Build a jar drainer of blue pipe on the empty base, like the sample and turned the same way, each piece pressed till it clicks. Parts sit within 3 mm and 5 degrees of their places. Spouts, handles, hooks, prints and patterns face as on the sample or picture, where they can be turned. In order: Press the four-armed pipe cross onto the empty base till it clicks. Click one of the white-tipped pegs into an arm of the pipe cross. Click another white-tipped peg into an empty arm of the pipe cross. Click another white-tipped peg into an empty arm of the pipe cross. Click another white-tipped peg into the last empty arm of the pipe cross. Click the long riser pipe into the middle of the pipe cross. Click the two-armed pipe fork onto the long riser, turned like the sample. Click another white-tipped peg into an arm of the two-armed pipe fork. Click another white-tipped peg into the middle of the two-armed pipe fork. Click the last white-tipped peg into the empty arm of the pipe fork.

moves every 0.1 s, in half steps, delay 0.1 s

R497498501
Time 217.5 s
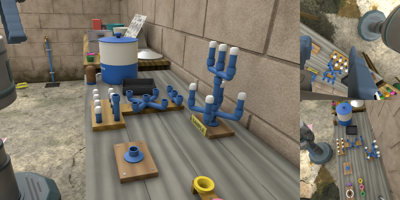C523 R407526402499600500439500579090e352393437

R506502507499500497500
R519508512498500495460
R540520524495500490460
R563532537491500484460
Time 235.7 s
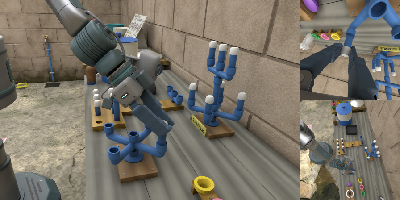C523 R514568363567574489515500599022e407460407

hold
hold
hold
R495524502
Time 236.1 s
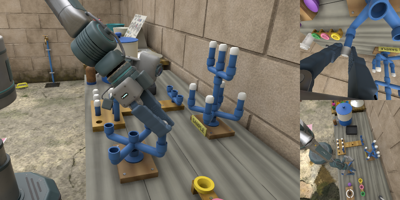C523 R514568363567574489515501599022e407461407

R495516502
R495508502
R495500502504500501510
R495498502504500501509
hold
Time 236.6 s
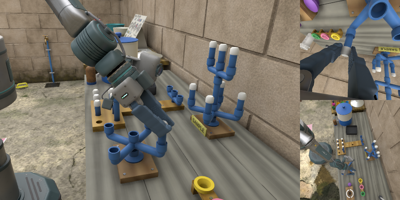C523 R514568363566574489516501599022e407460407

hold
R494494500
R490480503
R484462507
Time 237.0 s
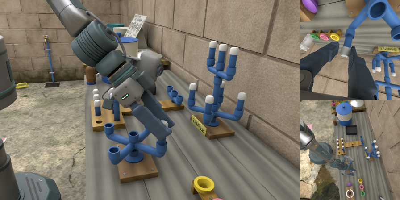C523 R514569364566575490515500599031e406459407

R479450509
R473454513500498500500
R463466528500496500500
R450478545500494500500
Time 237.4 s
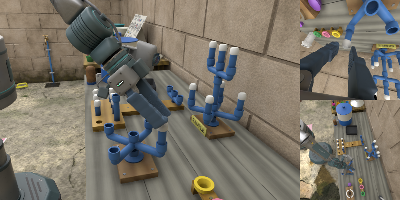C523 R511561365566574490515500599031e404452408

R438492566500494500500
R429500577500492500500
R423508588499492502500
R422512590501490503500
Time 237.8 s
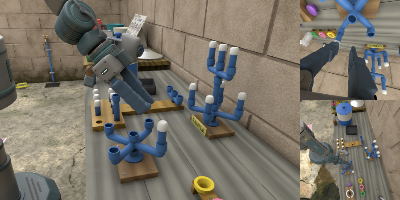C523 R498559379567574493510500599031e399437414

R421516592501490503500
R421518592502490501500
R422520594500492500500
R422520594500492500500
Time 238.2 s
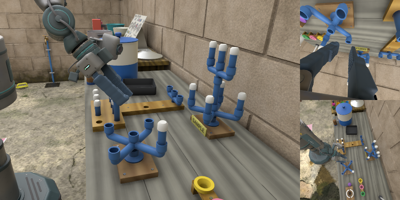C523 R485562395566575497505500600031e397431418

R423520592500490500500
R424522590502490501500
R426524591501490503500
R428526590501490503500
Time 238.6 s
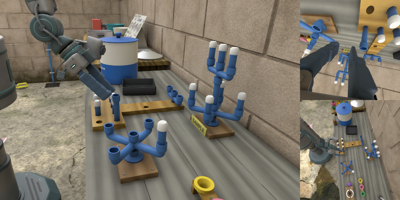C523 R467567415566575501499500600031e398427426

R433528583500492500500
R441530574502492501500
R460528553
R479522532
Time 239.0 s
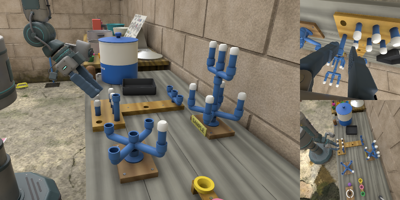C523 R456572430566575504494501600031e401429431

R490514515500498500500
hold
hold
hold
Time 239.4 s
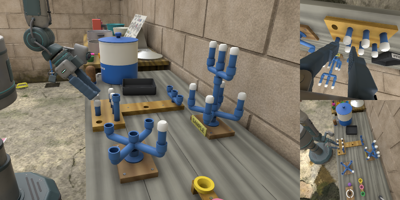C523 R453576434565576505492500600031e404432433

hold
hold
R500496500
hold
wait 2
